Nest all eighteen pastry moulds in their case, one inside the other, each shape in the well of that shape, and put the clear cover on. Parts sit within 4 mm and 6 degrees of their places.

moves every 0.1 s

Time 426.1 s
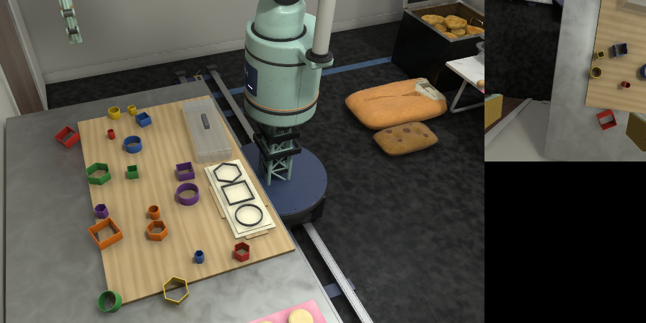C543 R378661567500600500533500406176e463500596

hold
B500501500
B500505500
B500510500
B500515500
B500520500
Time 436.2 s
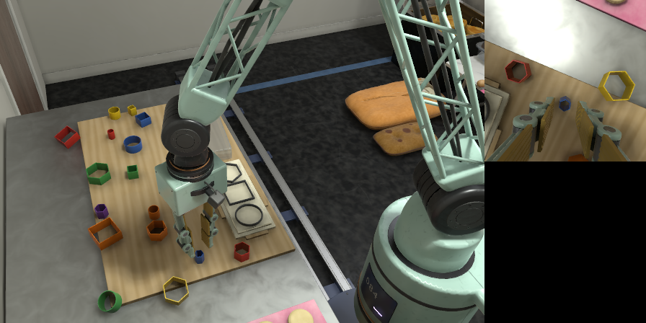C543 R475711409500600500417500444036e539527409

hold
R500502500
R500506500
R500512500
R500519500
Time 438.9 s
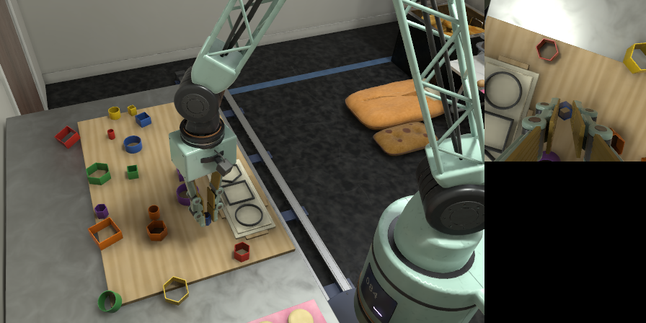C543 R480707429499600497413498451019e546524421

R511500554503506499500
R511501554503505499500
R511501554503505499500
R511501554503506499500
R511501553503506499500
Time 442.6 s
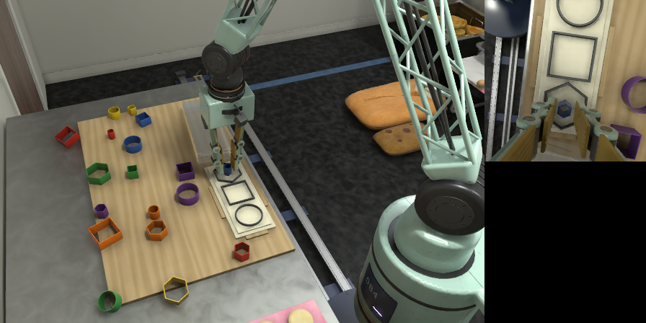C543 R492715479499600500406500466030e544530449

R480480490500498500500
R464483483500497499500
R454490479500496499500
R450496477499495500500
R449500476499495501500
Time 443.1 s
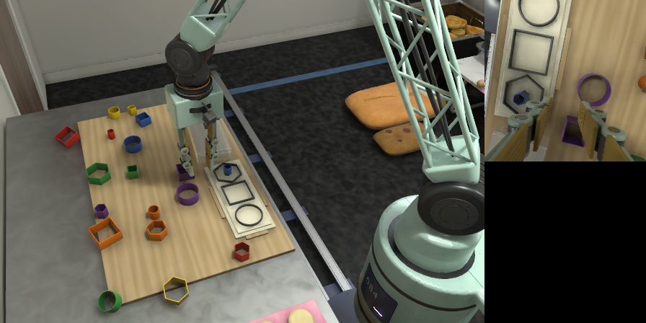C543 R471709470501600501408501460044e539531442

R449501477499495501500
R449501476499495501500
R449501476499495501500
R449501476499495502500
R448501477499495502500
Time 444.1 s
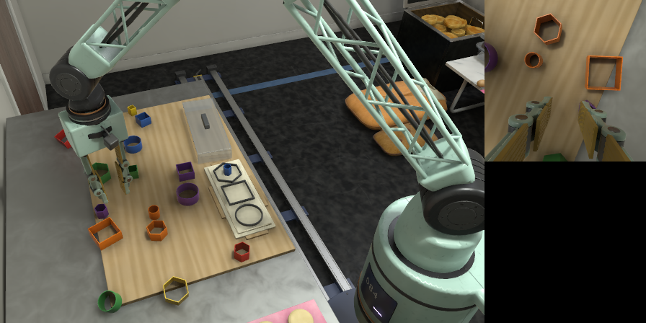C543 R418709448502600500416502445044e508549431

R468505485499497503500
R479506491
R489505496
R496503498
hold
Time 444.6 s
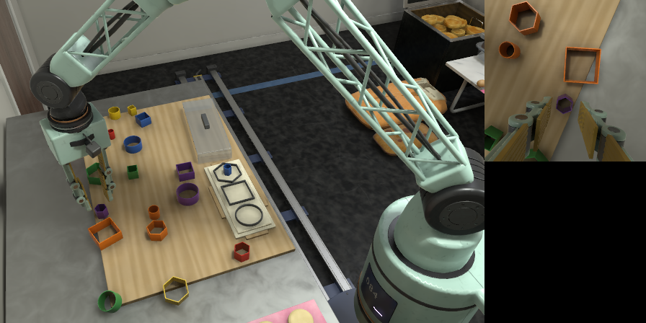C543 R410711445500600500417500444044e502554429

hold
hold
R500506501
R500513501
R500520501
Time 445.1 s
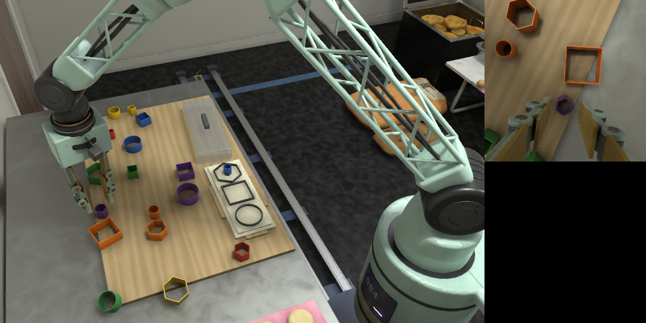C543 R410715445500600500417500444044e501555430

R500521500
R500517500
R500511500
R500504500
hold
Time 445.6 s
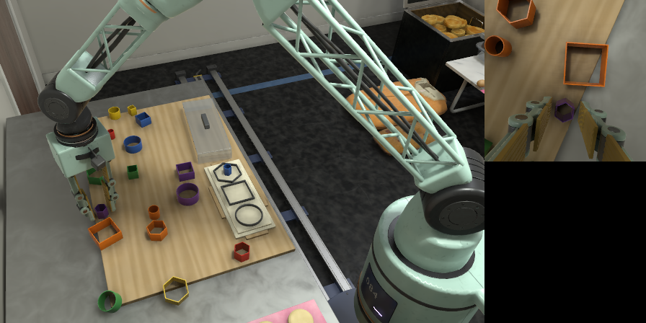C543 R410721445500600500417500444044e498558430

hold
R501500500500500500476
hold
hold
hold
hold
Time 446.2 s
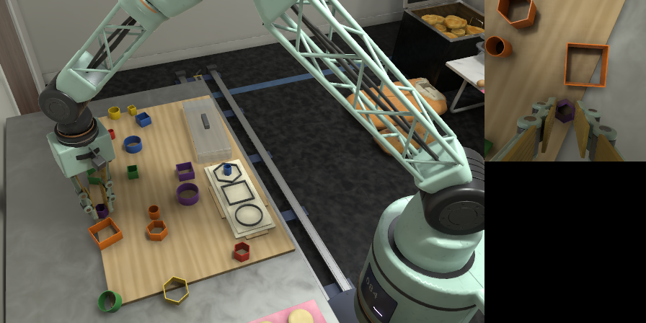C543 R410721445500600500417500444028e498558430

hold
hold
hold
R500490500
R502480501
R511468505500502500490
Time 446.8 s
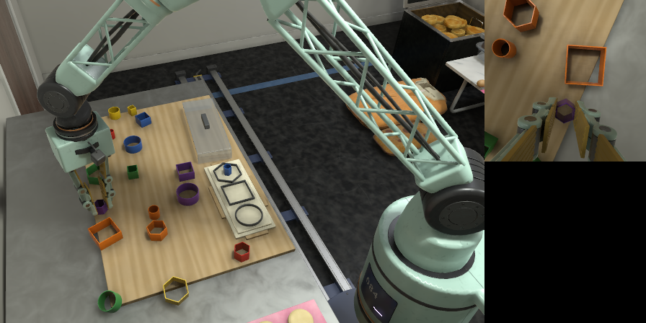C543 R411716445499600500417499444027e500556430

R523466511500504500500
R538474517500505499500
R547489522500504499500
R551500524500504498500
R553500525500505498500
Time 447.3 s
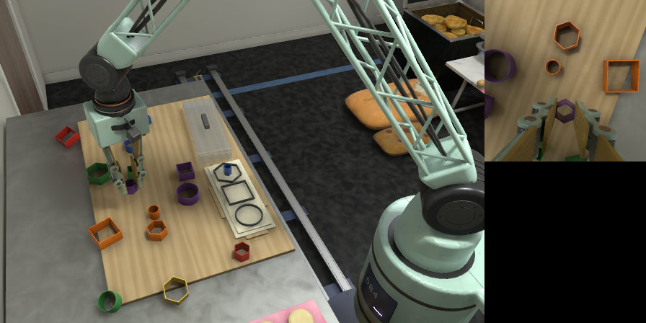C543 R433707454498600500413498451027e517543433

R553500524500505498500
R553500524501505498500
R552500524501504498500
R552500524501504497500
R552500525500505497500
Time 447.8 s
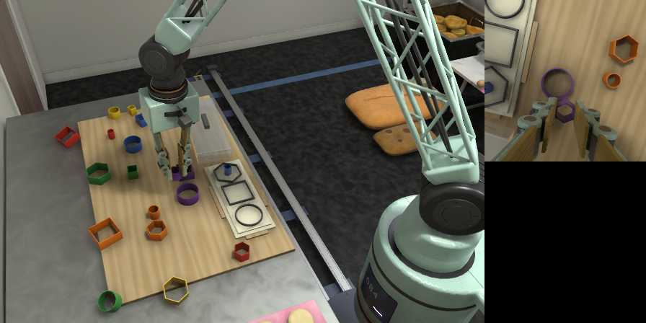C543 R461707466498600500409498458027e533533439

R552500525500505497500
R553501524501504498500
R551501523501504498500
R545502520501504498500
R536503517501503497500
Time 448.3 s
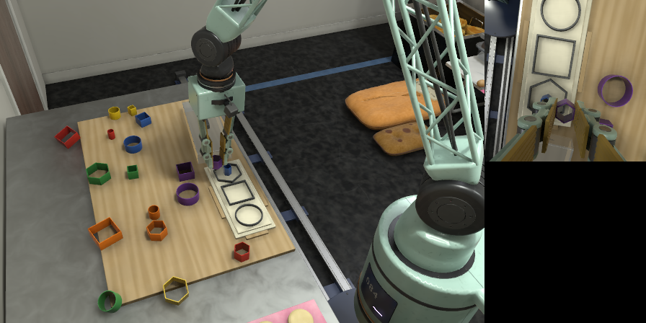C543 R487707477497600499406497465027e548527444

R524505511501502497500
R514505507
R506504503
hold
hold
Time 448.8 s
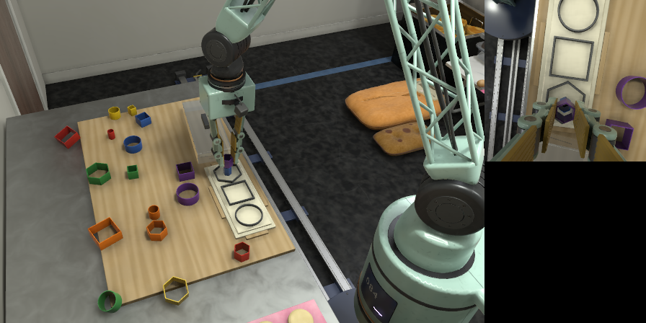C543 R492709479500600500406500467027e550527446

hold
R500503500
R500506500
R499511500
R500514500
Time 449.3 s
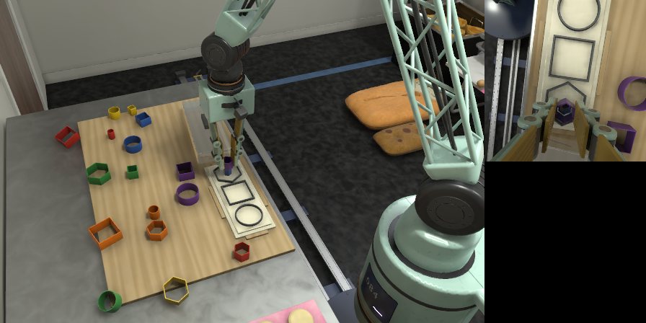C543 R492712479500600500406500466027e548528447

R500515500
R500513500
R500510500
R500507500
hold
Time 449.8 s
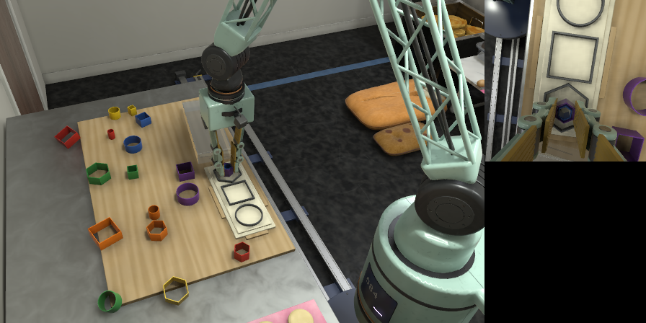C543 R492718479500600500406500466027e543531450

R500501500
hold
hold
R500500500
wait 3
R500500500500500500510
hold
hold
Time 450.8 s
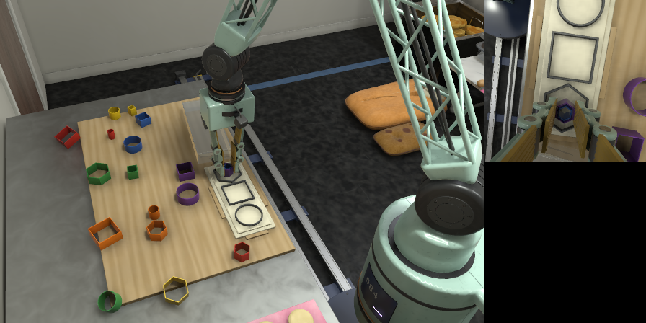C543 R492718479500600500406500466029e543531450

hold
hold
hold
R500497500
R499489500500501500500
R501482493500502500514
